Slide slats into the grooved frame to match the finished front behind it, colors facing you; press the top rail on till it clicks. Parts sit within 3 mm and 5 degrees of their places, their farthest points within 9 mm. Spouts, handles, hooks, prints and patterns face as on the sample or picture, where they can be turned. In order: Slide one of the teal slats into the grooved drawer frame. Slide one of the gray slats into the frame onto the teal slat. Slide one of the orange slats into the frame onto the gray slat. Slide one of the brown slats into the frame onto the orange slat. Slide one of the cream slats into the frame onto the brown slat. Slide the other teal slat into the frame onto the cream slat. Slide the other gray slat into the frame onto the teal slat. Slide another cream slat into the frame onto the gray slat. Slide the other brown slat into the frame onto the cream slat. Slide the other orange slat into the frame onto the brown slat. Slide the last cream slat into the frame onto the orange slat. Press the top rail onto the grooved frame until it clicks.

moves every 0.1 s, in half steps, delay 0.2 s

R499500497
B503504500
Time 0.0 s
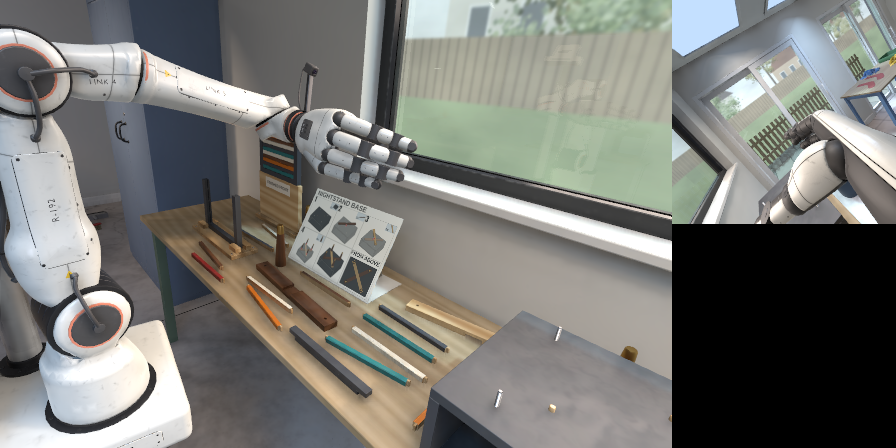C523 R528529408597523488491486401136t521485675i530648677m506649678r482650673l460647646e401505372

B510514500
B519527500
B527537499
R500500507 B531542499
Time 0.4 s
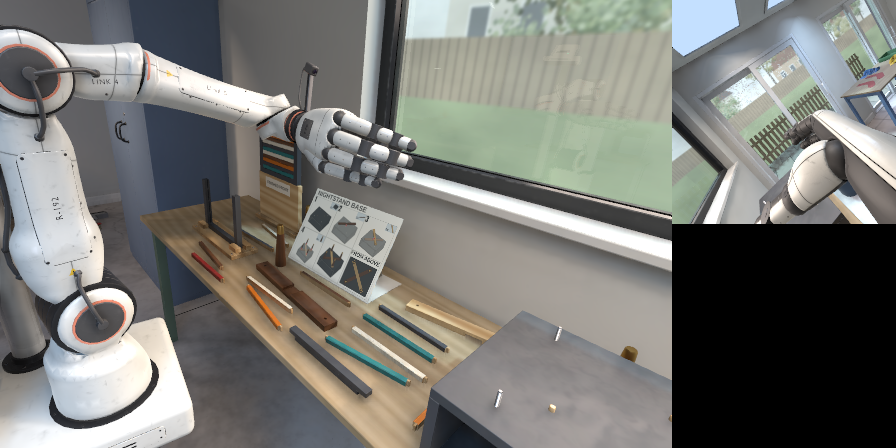C523 R529529411597523489492487401136t521485675i530649677m506649678r482650673l460647646e401505375

B530540500
B525534500
B517523499
B507510500
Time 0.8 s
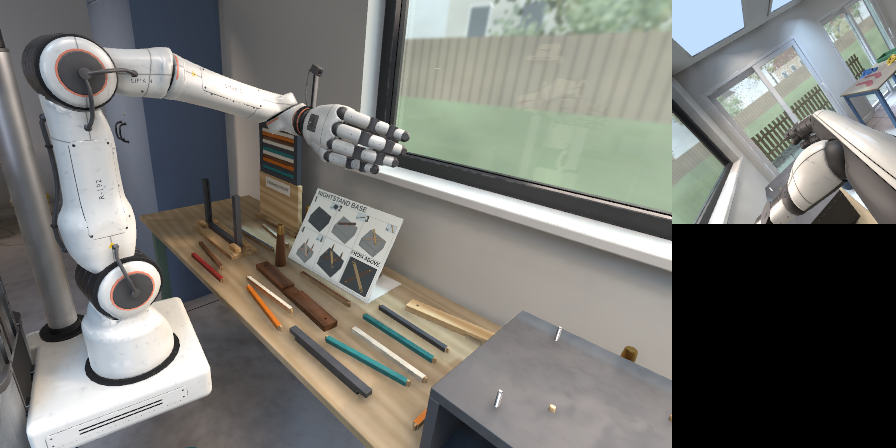C523 R530529434597523488491486401136t521484675i530648677m506649678r482650673l460647646e402505396

hold
hold
hold
hold
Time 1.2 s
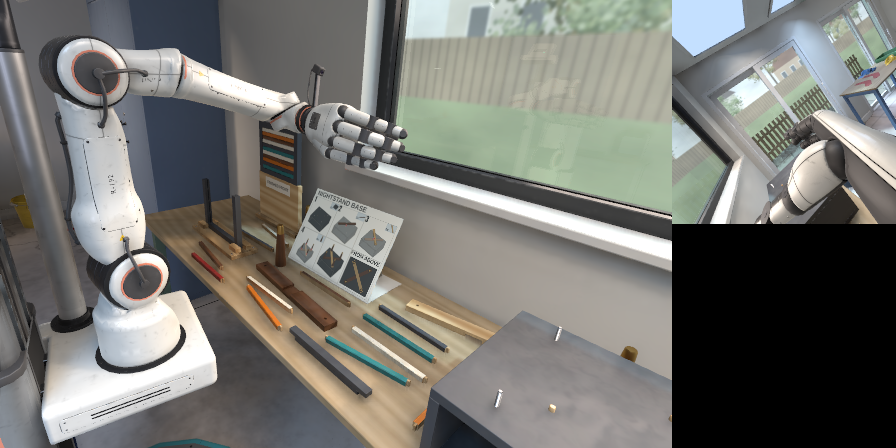C523 R530529439597523488491486401136t521484675i530649677m506649678r482650673l460647646e403505404

hold
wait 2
Rr500499500
Ri502500500m501500500r500474501l501492504
Ri503500500m502500500r501432485l504456509
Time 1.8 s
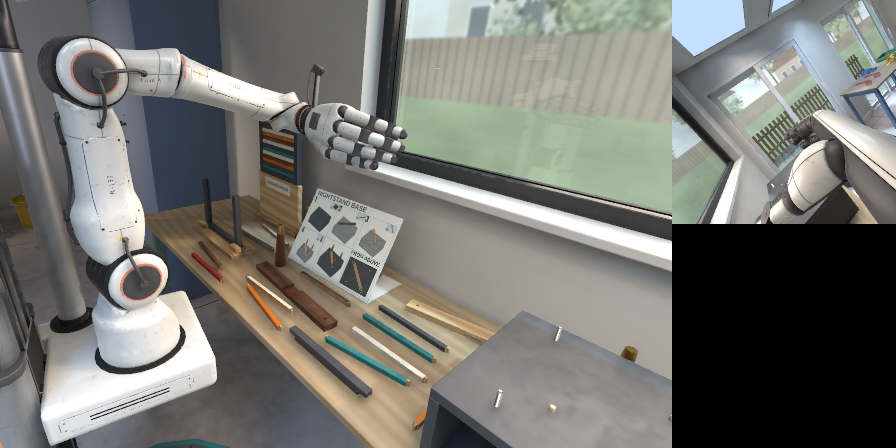C523 R530529439597523488491486401136t521484675i530649677m506649678r482650673l460647646e403505403

Ri503500500m503500500r503414443l509417484
Rr503444429l509422443
Rr502480449l505462437
Rr501498482l501496460
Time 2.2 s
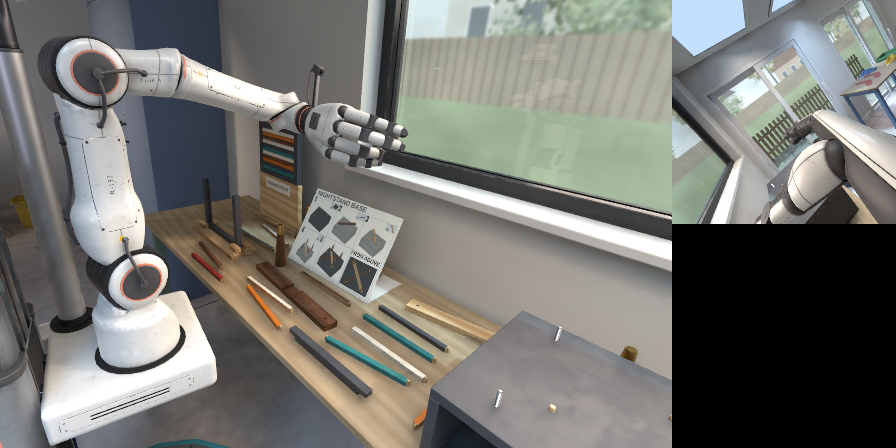C523 R530529439597523488491486401136t521484675i533648677m508649678r484563633l467574642e403505403

Rl500501489
Rt500502501i500495501m500498500r500501493l501501495
R502504497499500504500t500507501i500489501m500492500l500500497
R505510496498498511500t500513501i500486500m500488500
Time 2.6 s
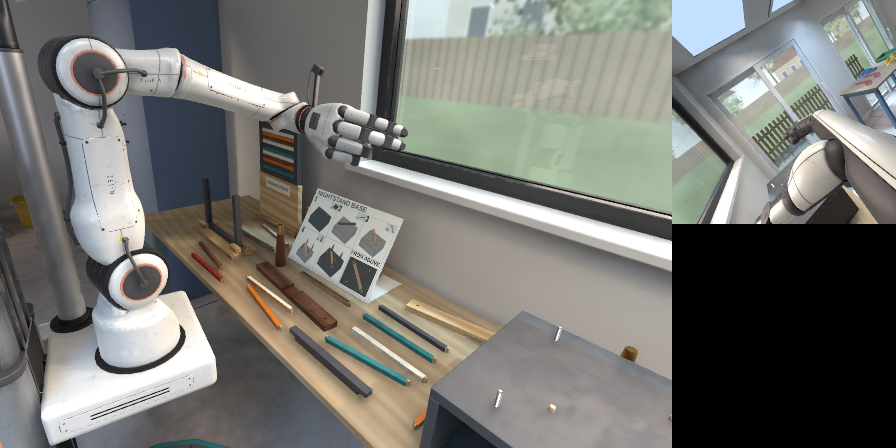C523 R530529439597523488491486401136t521484675i533648677m509649678r486556600l470555588e403505403

R509514494497498515500t500513501i500489500m500488500
R512516493495498518500i500489500m500488500
R513522495493496524500i500487500m500488500
R515528496491492530500i500488500m500488500
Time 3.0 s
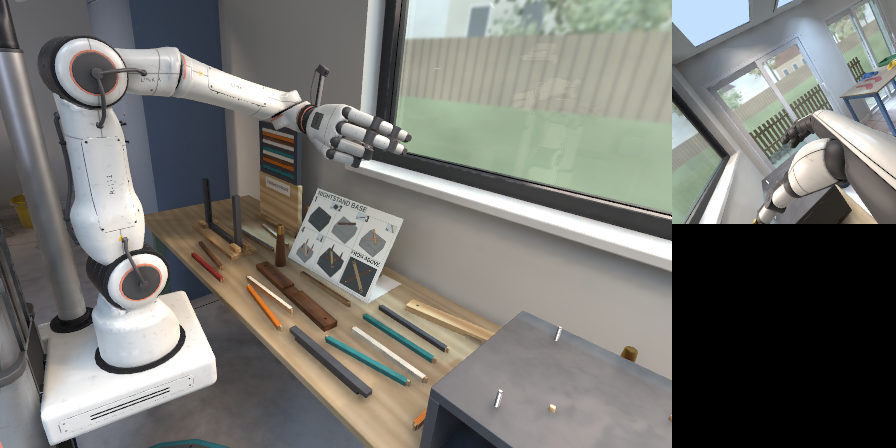C523 R532532438594531488493484402115t521497677i533631678m509635678r486557594l470555585e403505403

R516532494492490533500t500502498i500488500m500488500
R515532496494490534500t500508499i500488500m500488500
R513530499494488534500t500511500i500488500m500488500
R512530501494486534500t500512500i500488500m500488500
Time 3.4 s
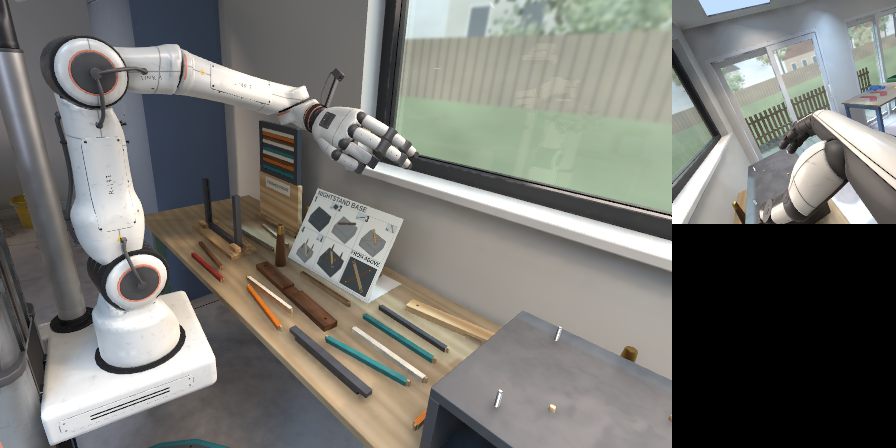C523 R535540438585551491503477403094t522502677i533615678m509619678r486557594l469555585e403505404

R511530502495482533500t500512500i500488500m500488500
R511528505496480531500t500512500i500488500m500488500
R510528507497480529500t500512500i500489500m500488500
R510528509497478529500t500511500i500495500m500489500
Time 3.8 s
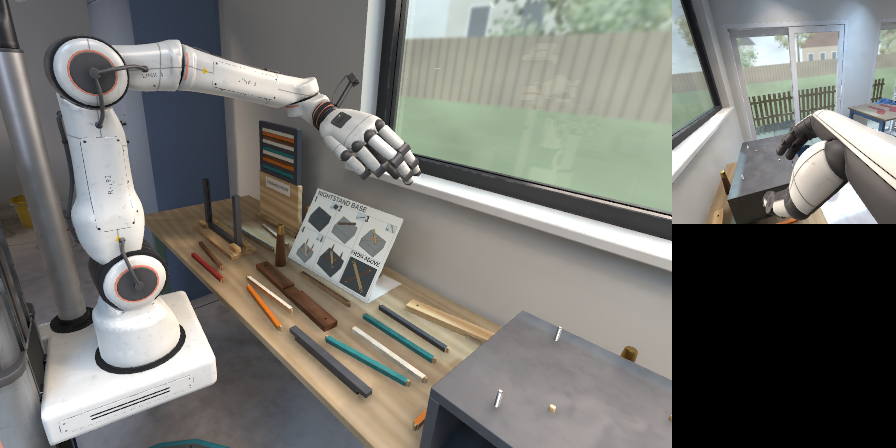C523 R537548439570571497521476405062t522517677i533599678m509603678r486557594l469555585e403505404

R509526511495476528500t500511500i500497500m500495500
R508522513497474527500t500512500m500497500
R507522514499474523500t500512500
R507522514499472523500t500503499i500498499m500497499l501500499
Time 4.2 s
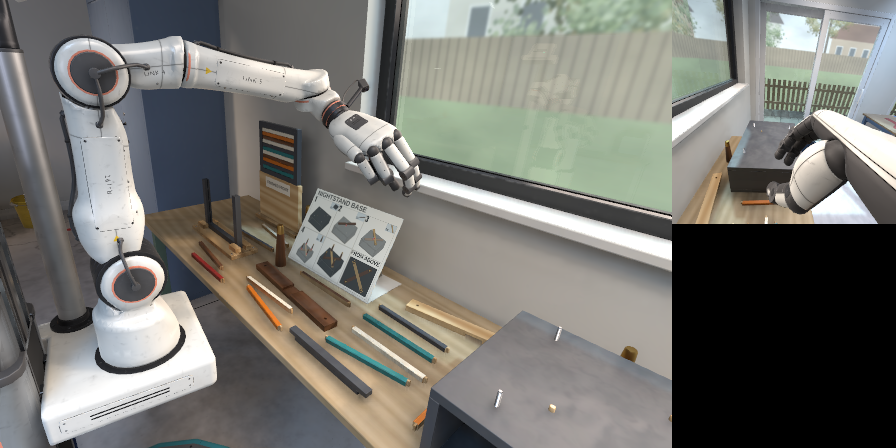C523 R538555442552585505541480411038t522532677i533591678m509592678r486557594l469555585e404505405

R508520517498470521500t501511497i499493498m500493497r500501497l501501497
R508518517499470519500t500503500i501500500m501500500r500501500l501500500
R508520517499468519500t500507499i500498500m500498500r500500499l500500499
R510518517499466516500t501513497i499495499m500495499r500501496l500501497
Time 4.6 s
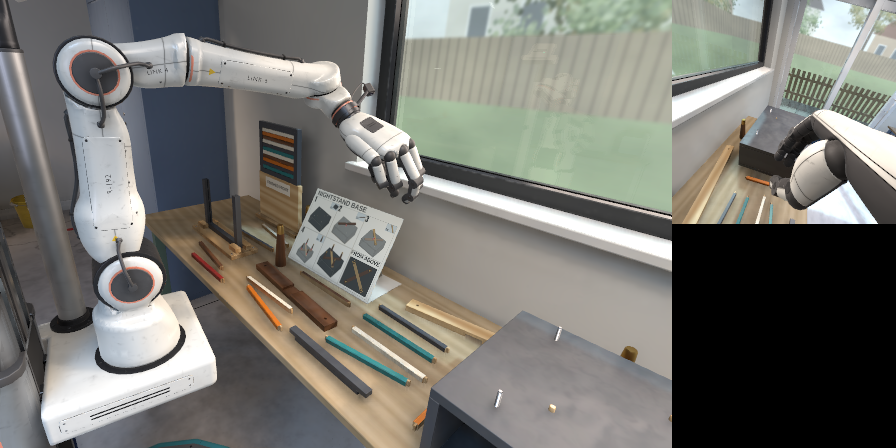C523 R539561446534593514562488423021t522544675i533586677m509586676r486557592l470556583e405505406

R510518517499466512500t499498501i500502501m500502501r500500501l500500501
R510520517499466512500i501505501
R510522517500466510500r500500503l500500502
R512522515502466508500r500500501l500500501
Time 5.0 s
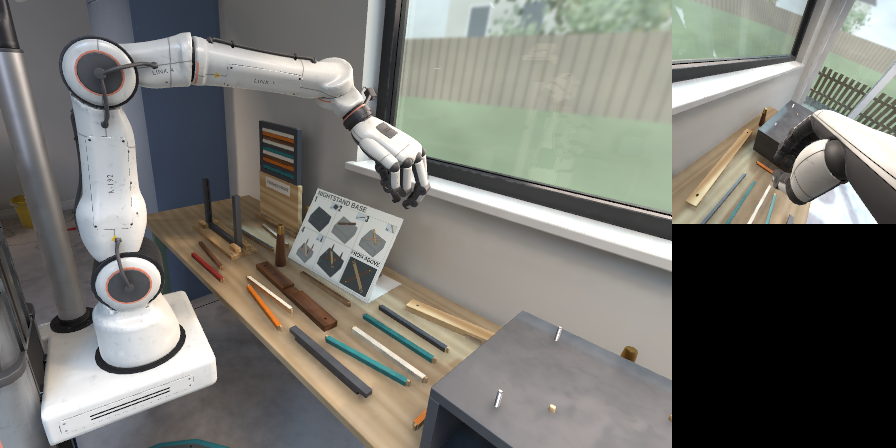C523 R541566451518596519581496441017t522548675i533586678m509587677r486557592l470556583e407505407

R513524513500464507500
R515526513499464504500
R514530512501464503500
R515532510501464503500
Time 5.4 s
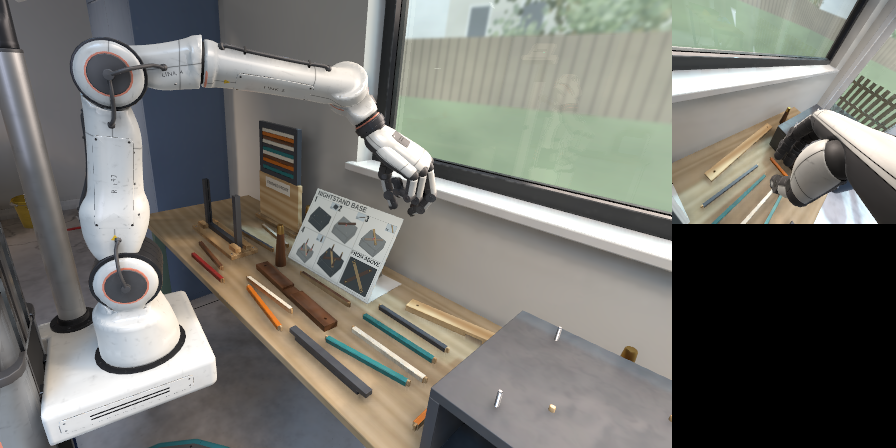C523 R543571455505597522594503465026t521543677i534590678m509590678r486557594l469556585e411505408

R517538507502464501500
R518542505501464498500
R517550504501464498500
R515556503502464497500
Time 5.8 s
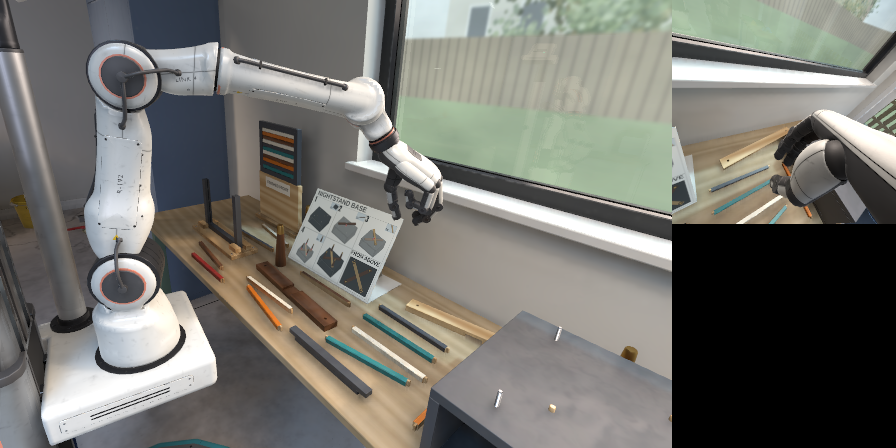C523 R547579457497598522600505493026t521543677i534590678m509590678r486557594l469556585e416506409

R515564503502466494500
R513570502502466494500
R509578504504464493500
R508584503506464492500
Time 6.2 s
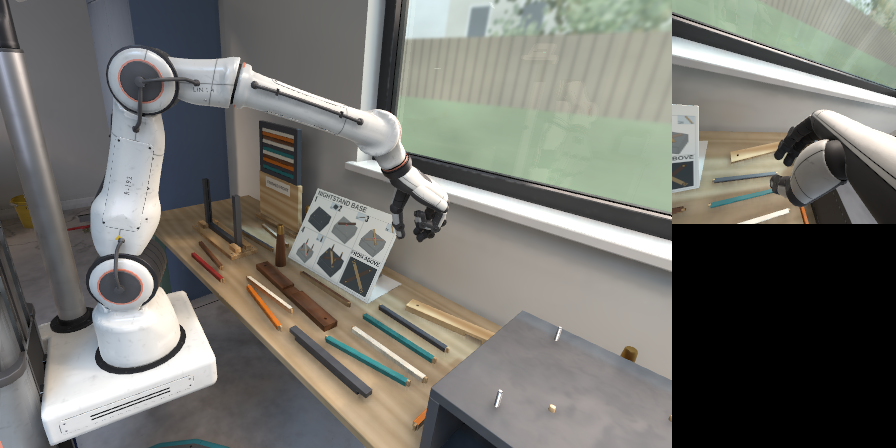C523 R550591459494598520598502520026t521543677i534590678m509590678r486557594l469556585e424507410

R501590506505468489500
R498590511506470487500
R494588513507474486500
R494584513507478483500
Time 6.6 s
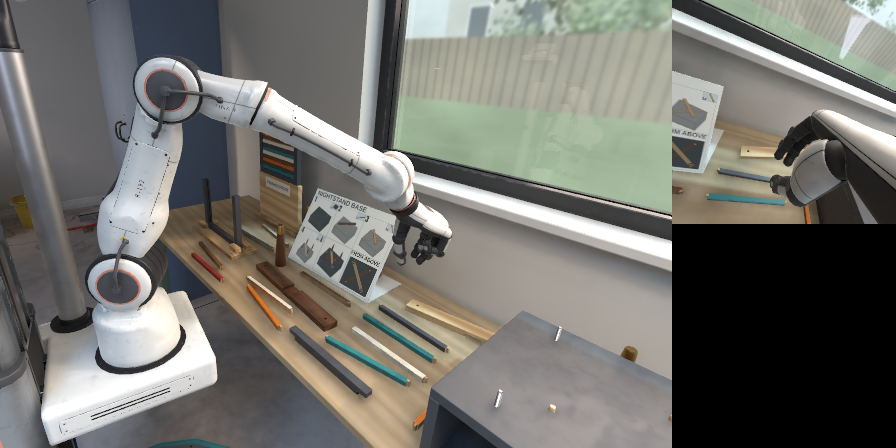C523 R552610460495598521589495546026t521543677i534590678m509590678r486557594l469556585e433510411

R491580513505480482500
R491576513505484479500
R492572512503486478500
R494570508500490478500
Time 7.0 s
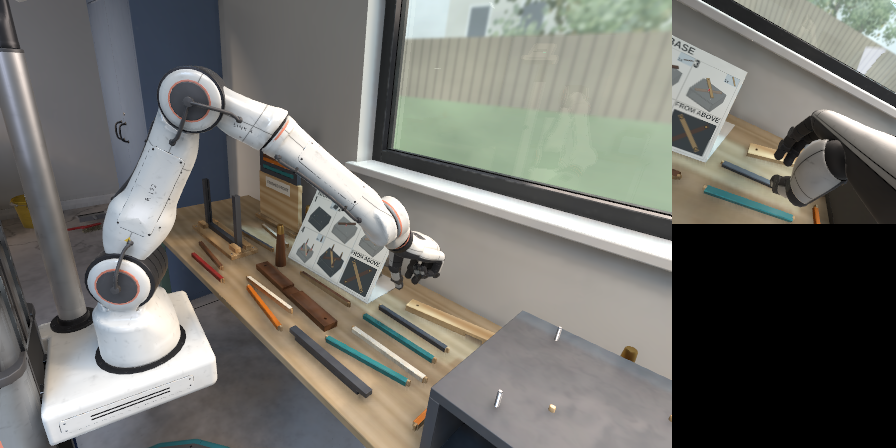C523 R552627464504597525578482560026t521543677i534590678m509590678r486557594l469556585e442513411

R496566502498494477500
R496558495496498481500
R496540492496500485500
R496522495497500491500
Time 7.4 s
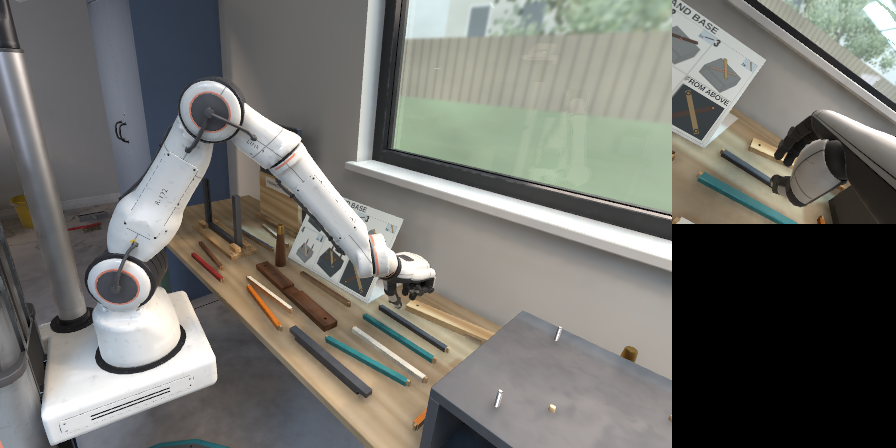C523 R553642465518595525570470565026t521543677i534590678m509590678r486557594l469556585e449517412

R497508498
hold
hold
hold
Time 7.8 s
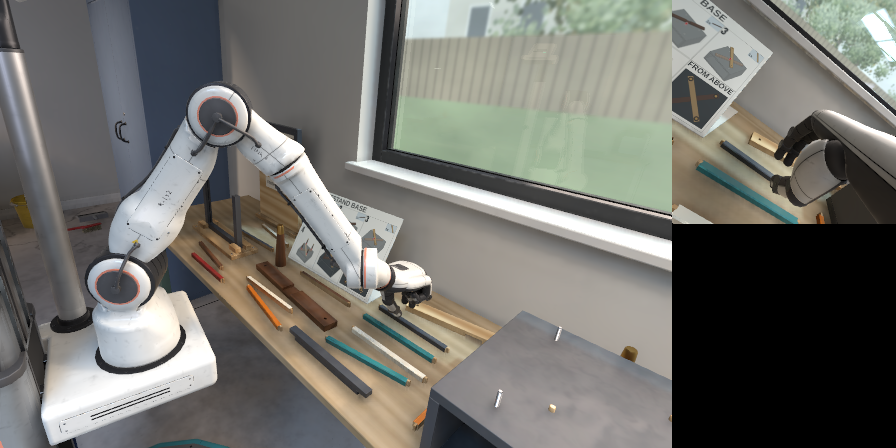C523 R553646464524594523568467565026t521543677i534590678m509590678r486557594l469556585e452519413

hold
R497496498
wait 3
R497508501499500502500
R496520502495502504500
R493532507491502510500
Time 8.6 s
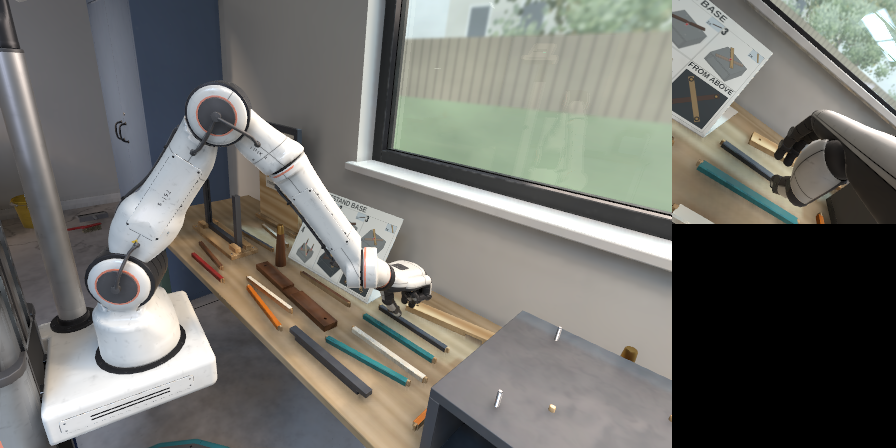C523 R553646463524594523568467565026t521543677i534590678m509590678r486557594l469556585e451519413

R488538514485502514500
R487544515483504518500
R490546515483504518500
R494552508488502511500
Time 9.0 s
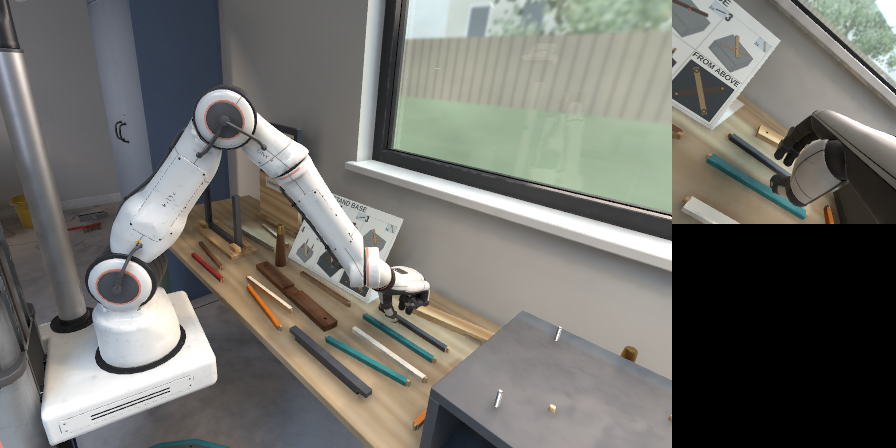C523 R551653465517597516571477566026t521543677i534590678m509590678r486557594l469556585e454521415

R496552502495502504500
R496540499
R498522499
R498510499
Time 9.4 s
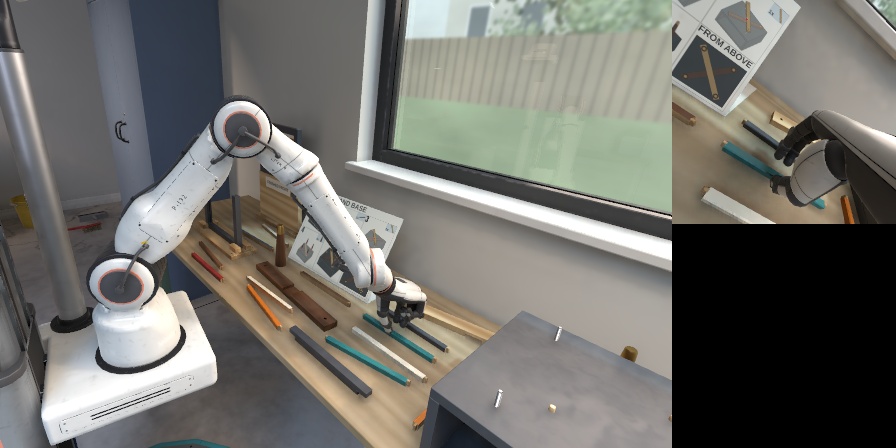C523 R549665467507599507574490566026t521543677i534590678m509590678r486557594l469556585e459525420

hold
hold
R498502499
R498506499
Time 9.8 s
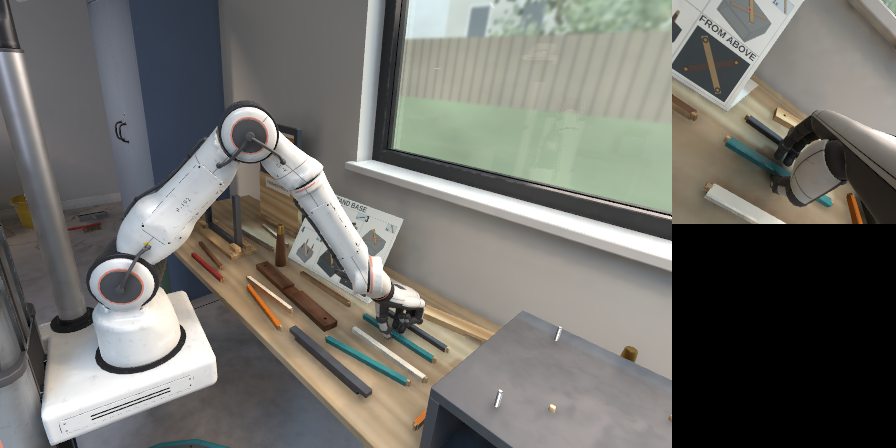C523 R549668467508599507574489566026t521543677i534590678m509590678r486557594l469556585e461527420

R498508499
R498508499
hold
hold
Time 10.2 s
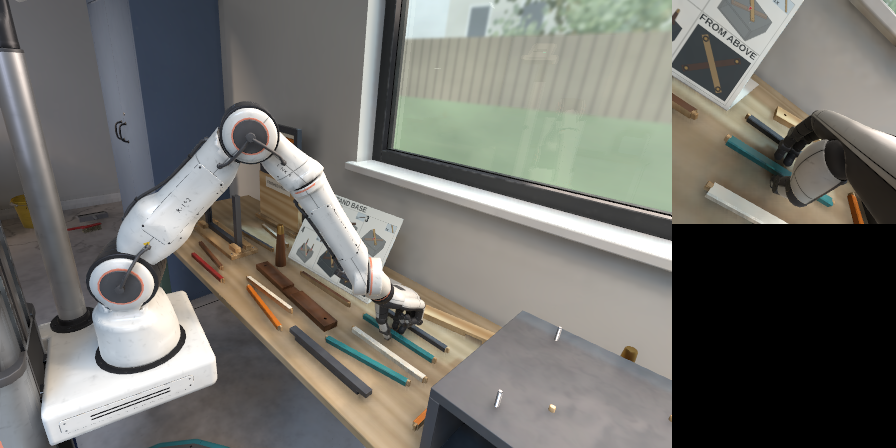C523 R549669467508599507574489566026t521543677i534590678m509590678r486557594l469556585e462527420

hold
R498504499t500505500i500494500m500494500
R498500499t500511500i500489500m500490500
Rt501509498i499496499m500496498r500500499l501500499
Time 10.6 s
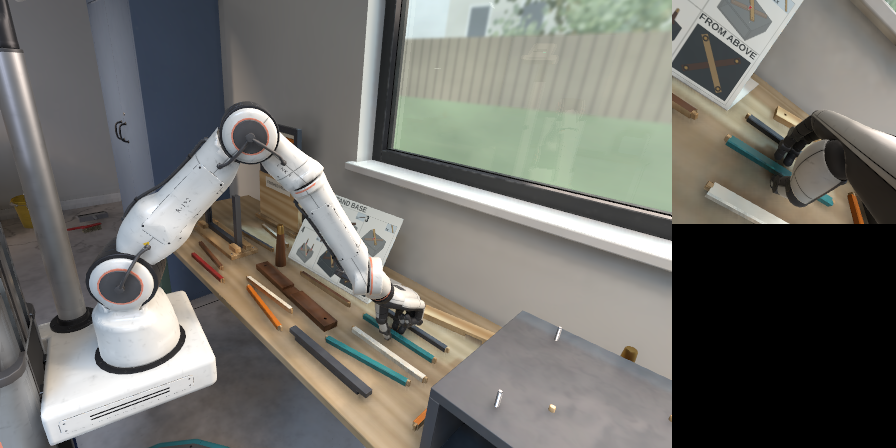C523 R549669466507599507575490566026t521543676i534590678m509590678r486557594l469556585e462527420

Rt502522493i498490496m499490495r500500496l501500496
Rt504531488i497486494m499485493
Rt503532487i497483494m499483493r500500496l501501496
Rt504532487i497483494r500500496l501501496
